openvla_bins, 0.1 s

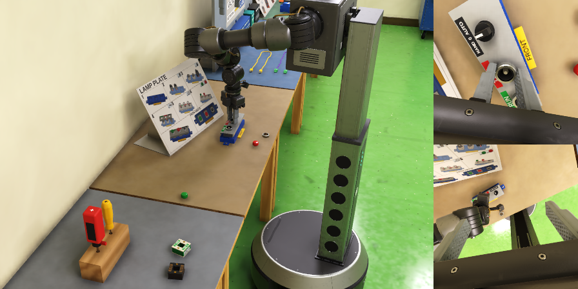R 54 -566 2210, 0 86 52, 53 -44 72, 110. L 68 -110 2296, 1 86 52, 58 42 -70, 28. Base. Camera 1166, 0 -85 -52

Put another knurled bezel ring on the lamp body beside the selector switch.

128 128 128 128 128 128 255 128 128 128 128 162 149 2 128 128 128
